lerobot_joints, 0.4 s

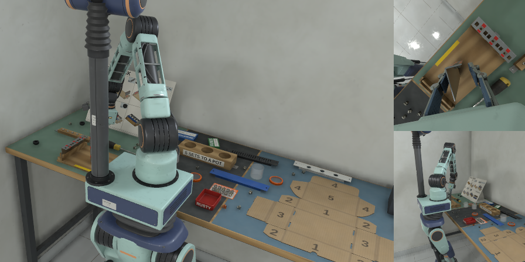R joints -43 39 11 108 10 37 74, 265 402 80, -21 11 -97, 52 86 -1, 54. Torso joints 427. Base. Camera -979 -529 962, 83 33 -45, 41 -91 9
{"j1.pos": -42.6, "j2.pos": 38.7, "j3.pos": 11.5, "j4.pos": 107.9, "j5.pos": 10.3, "j6.pos": 36.8, "j7.pos": 74.4, "grip.pos": 39, "t1.pos": 426.7, "forward.pos": 0.0, "left.pos": 0.0, "turn_left.pos": 0.0}

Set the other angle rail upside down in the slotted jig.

{"j1.pos": -74.2, "j2.pos": 38.5, "j3.pos": -5.4, "j4.pos": 107.2, "j5.pos": -18.1, "j6.pos": 38.7, "j7.pos": 115.1, "grip.pos": 33, "t1.pos": 426.9, "forward.pos": 0.1, "left.pos": -0.2, "turn_left.pos": 0.0}
